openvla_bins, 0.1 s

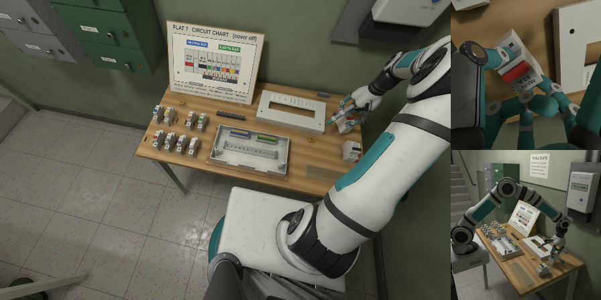R 523 -148 819, -12 45 88, -15 -89 44, 38, tips 0 -38 147, 111 -36 130, 12 18 147, -12 18 147, 20 7 93. Base. Camera 760, 0 -44 -90

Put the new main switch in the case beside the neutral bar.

111 130 123 128 129 131 37 128 128 128 128 128 128 128 128 128 128 128 128 128 128 128 128 128 128
